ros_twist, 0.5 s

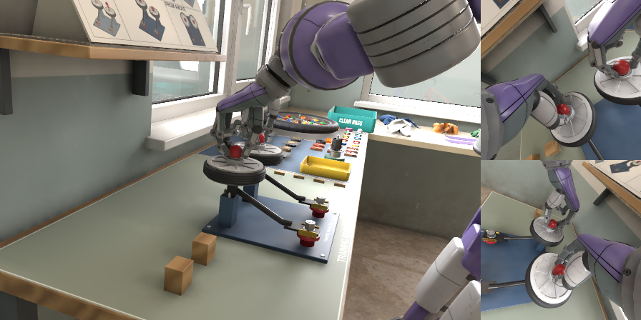R 455 -76 164, -1 -1 -100, 50 86 -1, 19, tips 15 29 124, 24 62 125, 6 63 125, -10 40 63. L 456 74 165, 0 0 -100, -100 8 0, 18, tips 15 -30 124, 24 -64 125, 6 -62 125, -10 -40 62. Base. Camera 231 756 349, 29 -92 -27, -94 -33 10

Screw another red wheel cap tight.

right_twist: {linear: {x: 0.001, y: 0.000, z: 0.002}, angular: {x: 0.00, y: 0.00, z: -1.56}}
right_gripper: {position: 0.003}
right_thumb: {thumb_x: 0.000, thumb_y: 0.000, thumb_z: 0.000}
right_index: {index_x: 0.000, index_y: -0.002, index_z: 0.000}
right_middle: {middle_x: -0.001, middle_y: -0.002, middle_z: 0.000}
right_ring: {ring_x: 0.000, ring_y: 0.002, ring_z: -0.009}
left_twist: {linear: {x: -0.003, y: 0.000, z: -0.001}, angular: {x: 0.00, y: 0.01, z: -1.58}}
left_gripper: {position: 0.003}
left_thumb: {thumb_x: 0.000, thumb_y: 0.000, thumb_z: 0.000}
left_index: {index_x: 0.000, index_y: 0.000, index_z: 0.000}
left_middle: {middle_x: 0.000, middle_y: 0.000, middle_z: 0.000}
left_ring: {ring_x: 0.000, ring_y: 0.000, ring_z: -0.005}
cmd_vel: {linear: {x: 0.000, y: 0.000}, angular: {z: 0.000}}
